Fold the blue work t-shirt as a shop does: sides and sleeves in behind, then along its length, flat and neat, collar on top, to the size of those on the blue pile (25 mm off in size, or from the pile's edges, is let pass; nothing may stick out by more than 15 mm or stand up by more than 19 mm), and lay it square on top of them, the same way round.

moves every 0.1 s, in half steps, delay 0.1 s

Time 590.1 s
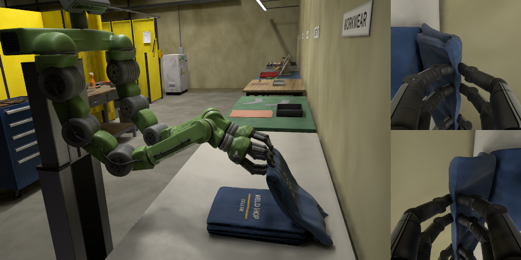C517 R558605478587548486453588512002t518491646i518508645m482508646r482490648e430599490 L566605508583548471547412488001t520507645i518491644m482493646r482510648e451600565

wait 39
R496498501 L496498501
R494500501502502500500 L494500501
R490502502 L490502502
R488506503500500502500 L486504503502500502500
R484508501 L484506501
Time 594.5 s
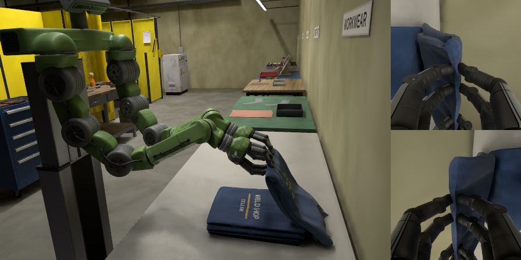C517 R557606478586548486453587513002t518491646i518508645m482508646r482490648e429599490 L565606508583548471547412488001t520507645i518491644m482493646r482510648e451600565

R482508502 L482508502
R478512503 L476514503
R474514504500500502500 L474516504500500502500
R472516504 L472518504
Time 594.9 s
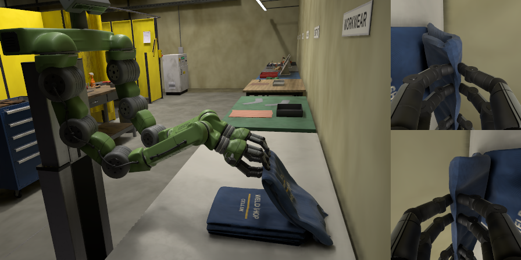C517 R554608478586549486452587513002t518491646i518508645m482508646r482490648e426601490 L561608508582549471547413487001t520507645i518491644m482493646r482510648e448602566

R470520504500500502500 L470518503500498502500
R466522505 L466522503
R464524506500498502500 L464524506500500502500
R464524506 L463526508
